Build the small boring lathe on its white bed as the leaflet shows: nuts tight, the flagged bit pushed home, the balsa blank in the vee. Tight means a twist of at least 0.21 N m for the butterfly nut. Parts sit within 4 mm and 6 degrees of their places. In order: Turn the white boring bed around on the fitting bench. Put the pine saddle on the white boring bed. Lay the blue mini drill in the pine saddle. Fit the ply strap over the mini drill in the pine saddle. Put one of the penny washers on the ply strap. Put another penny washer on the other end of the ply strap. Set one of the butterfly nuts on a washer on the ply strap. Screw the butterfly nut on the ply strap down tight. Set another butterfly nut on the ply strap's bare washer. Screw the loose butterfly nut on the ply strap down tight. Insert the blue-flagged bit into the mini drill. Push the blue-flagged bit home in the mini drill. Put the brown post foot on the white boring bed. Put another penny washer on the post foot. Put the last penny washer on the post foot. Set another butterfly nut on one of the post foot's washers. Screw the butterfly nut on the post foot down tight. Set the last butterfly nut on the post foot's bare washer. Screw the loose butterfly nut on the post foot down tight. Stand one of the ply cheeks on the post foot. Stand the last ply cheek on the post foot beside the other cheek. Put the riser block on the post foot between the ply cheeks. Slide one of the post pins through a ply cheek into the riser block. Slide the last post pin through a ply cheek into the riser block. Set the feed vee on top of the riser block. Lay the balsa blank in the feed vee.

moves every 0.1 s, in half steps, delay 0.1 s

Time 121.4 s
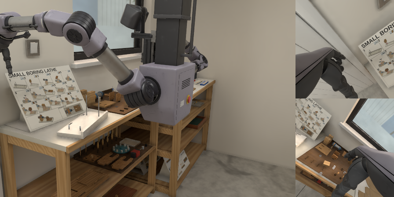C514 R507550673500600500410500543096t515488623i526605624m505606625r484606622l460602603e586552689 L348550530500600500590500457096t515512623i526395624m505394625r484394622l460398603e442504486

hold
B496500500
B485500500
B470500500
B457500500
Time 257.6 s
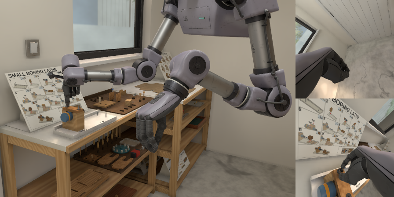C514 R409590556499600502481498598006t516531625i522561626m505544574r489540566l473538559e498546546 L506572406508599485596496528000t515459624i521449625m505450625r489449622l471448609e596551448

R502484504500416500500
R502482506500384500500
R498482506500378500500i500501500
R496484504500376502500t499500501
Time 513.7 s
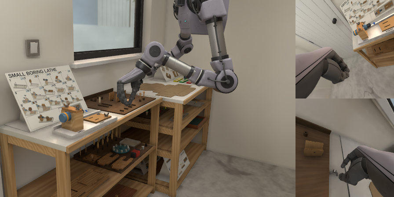C514 R484614756503600497448504585007t515531625i522562625m505544574r489540566l473538560e563525711 L484573506504599484600496502000t514459624i521449625m505450625r489449622l471448609e581551523

hold
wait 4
R500500498
hold
hold
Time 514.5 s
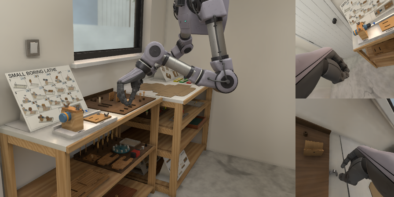C514 R484614756503600497447504585007t515531625i522562625m505544574r489540566l473538560e563525711 L484573506504599484600496502000t514459624i521449625m505450625r489449622l471448609e581551523

hold
R492518495500500502500
R483534489502500504500
R485540487
R492534495
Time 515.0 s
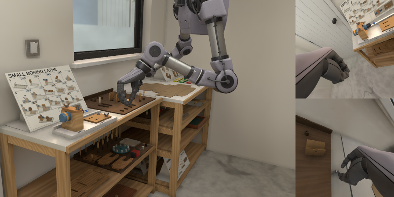C514 R482617755502600498447503585007t515531625i522562625m505544574r489540566l473538560e562529707 L484573506504599484600496502000t514459624i521449625m505450625r489449622l471448609e581551523

R498520500
hold
hold
hold
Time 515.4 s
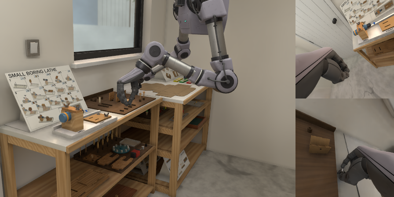C514 R481622754501600498447502585007t515531625i522562625m505544574r489540566l473538560e559533703 L484572506504599484600496502000t514459624i521449625m505450625r489449622l471448609e581551523

hold
hold
R500500502
hold
R500498502
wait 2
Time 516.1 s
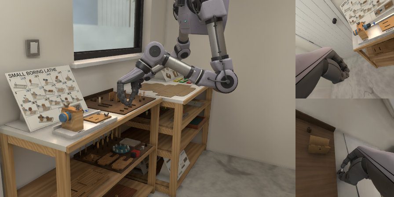C514 R481622754501600498447502585007t515531625i522562625m505544574r489540566l473538560e559533703 L484573506504599484600496502000t514459624i521449625m505450625r489449622l471448609e581551523

hold
Rt500505500i500497500
Rt500506500i499496500
Rt500506500i499495500
Rt500505500i499495500
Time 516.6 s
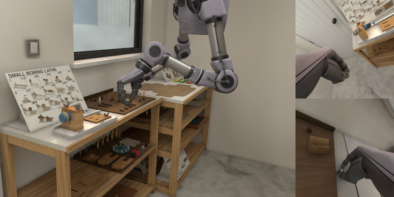C514 R481622754501600498447502585001t515535625i521559626m505544574r489540566l473538560e559533704 L484573506504599484600496502000t514459624i521449625m505450625r489449622l471448609e581551523

Rt500505500i499495500
Rt500502499i500498499
Rt501506497i499494497m500500499r500500499l500500499
Rt502510496i499490496m500500497r500500497l500500497
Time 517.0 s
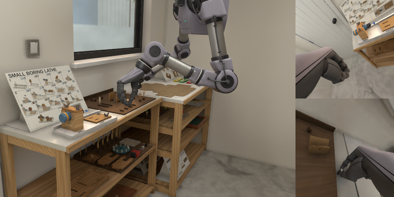C514 R481622754501600498447502585000t514537625i521556626m505544574r489540566l473538560e559533704 L484573506504599484600496502000t514459624i521449625m505450625r489449622l471448609e581551523

Rt502512496i499489496
Rt502510497i499490496m500500497r500500497l500500497
Rt502510497m500500497r500500497l500500498
Rt503510497m500500497l500500498
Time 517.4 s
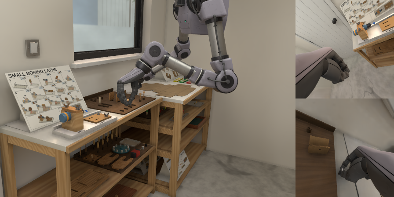C514 R481622754501600498447502585000t514539624i521554625m505544571r489540562l473538556e559533704 L484573506504599484600496502000t514459624i521449625m505450625r489449622l471448609e581551523

Rm500500497r500500497l500500498
R500498500
R500494500m500500497r500501497l500501498
R500486500
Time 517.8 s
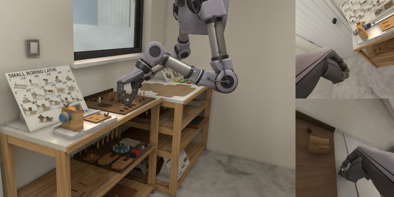C514 R481621754501600498447502585000t514540624i521554625m505544568r489540559l473538554e559533704 L484572506504599484600496502000t514459624i521449625m505450625r489449622l471448609e581551523

R500478500m500500497r500501498l500501498
R500474496500512498500
R499474486503532492500
R498472474505552486500t504510497m500501498r500501499l500501499
